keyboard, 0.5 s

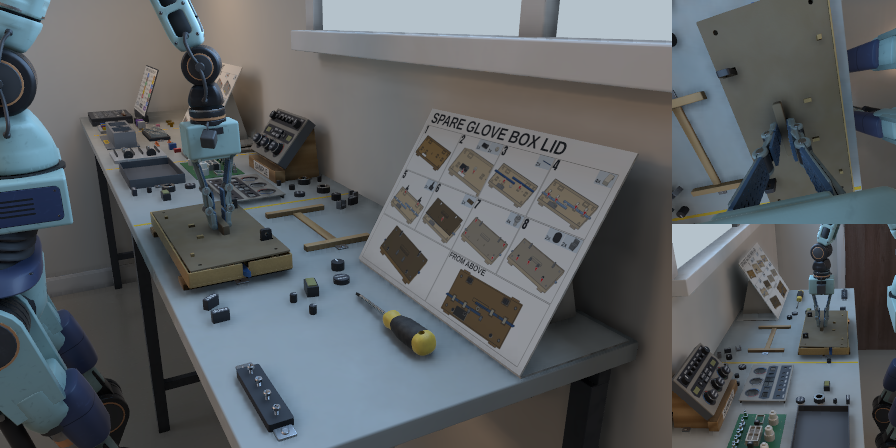R -227 356 1066, 3 100 1, -90 3 -44, 13. Base. Camera 422, 0 33 94, 100 1 0

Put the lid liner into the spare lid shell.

> f6 j1 x13
